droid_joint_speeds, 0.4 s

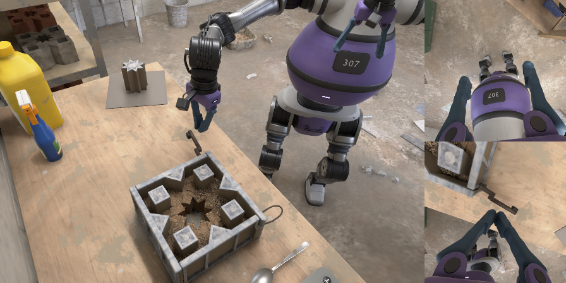R joints 72 43 -46 61 60 -105 -135, 618 -450 1023, 9 -1 -100, -61 -79 -5, 0. L joints 110 2 -79 89 -70 101 -89, 371 -64 1172, 0 0 -100, 0 -100 0, 100. Torso joints 260. Camera 1174 -328 1570, -67 -11 -73, -20 98 4

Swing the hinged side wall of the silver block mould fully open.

[0.04, -0.21, -0.09, -0.17, -0.25, 0.72, 0.01, 1.00, 0.00, 0.00, 0.00, 0.00, 0.00, 0.00, 0.00, 0.00, 0.000]
